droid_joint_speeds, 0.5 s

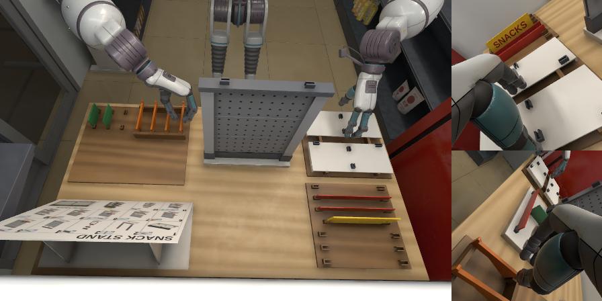R joints 52 62 -57 112 87 -49 -60, 596 -212 957, 34 3 -94, 0 100 3, 17, tips 21 40 153, 30 77 155, 6 76 154. L joints 43 77 -57 121 36 -52 58, 561 382 932, 2 0 -100, -100 0 -2, 119, tips 21 12 152, 30 -128 154, 6 -128 154. Torso joints 557. Base. Camera 1081 -80 1639, -46 3 -89, -1 100 4

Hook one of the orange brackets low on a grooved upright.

[0.01, 0.02, -0.05, -0.01, 0.00, 0.06, -0.01, 0.86, 0.000, 0.000, 0.000, 0.000, 0.000, 0.000, 0.000, 0.000, 0.000, 0.00, 0.00, 0.00, 0.01, 0.00, 0.00, 0.00, 0.00, 0.000, 0.000, 0.000, 0.000, 0.000, 0.000, 0.000, 0.000, 0.000, -0.001, 0.000, 0.000, 0.000]
